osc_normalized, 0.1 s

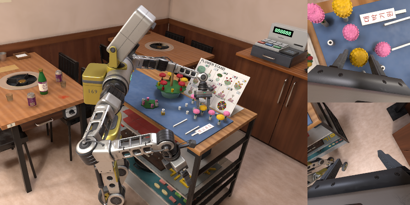R 363 -486 219, 37 21 -91, 49 -87 0, 110. L 581 283 64, 11 -41 -91, -97 -26 0, 62. Base. Camera 221 -1285 1000, 1 86 -51, 100 3 7

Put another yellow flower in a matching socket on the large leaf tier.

[0.000, 0.000, 0.000, 0.000, 0.000, 0.000, -1.00, 0.001, 0.003, -0.002, 0.000, 0.000, 0.000, 0.25, 0.000, 0.000, 0.000]
